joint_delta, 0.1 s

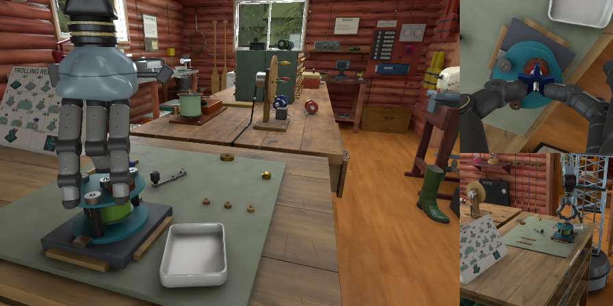R joints 13 74 24 77 -41 37 -84, 824 24 1049, 0 -1 -100, -38 93 -1, 20, tips 0 -24 158, 30 97 175, 0 20 161, -30 97 175. Torso joints 937. Camera 551 377 1223, 21 -91 -35, -97 -23 1

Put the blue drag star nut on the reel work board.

R524509540504441516315485t500509495i500497501m500483491r500497501
